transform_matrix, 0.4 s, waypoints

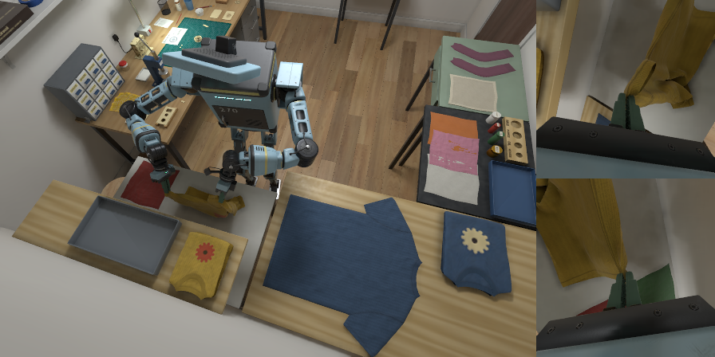R 517 -293 205, 54 7 -84, 83 -19 52, 4. L 553 21 293, 51 -25 -82, -85 0 -52, 4. Base. Camera 948 386 1382, -43 -15 -89, -18 98 -7
right matrix: 0.119 0.831 0.543 0.517 0.979 -0.189 0.075 -0.293 0.165 0.523 -0.836 0.205; gripper: 0.004
left matrix: -0.129 -0.852 0.508 0.553 -0.969 -0.002 -0.248 0.021 0.212 -0.524 -0.825 0.293; gripper: 0.004
base: 0.000 0.000 0.000

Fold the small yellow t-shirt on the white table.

right matrix: 0.121 0.787 0.605 0.550 0.982 -0.186 0.045 -0.296 0.148 0.588 -0.795 0.170; gripper: 0.001
left matrix: -0.130 -0.809 0.573 0.586 -0.974 -0.005 -0.228 0.017 0.188 -0.588 -0.787 0.258; gripper: 0.000
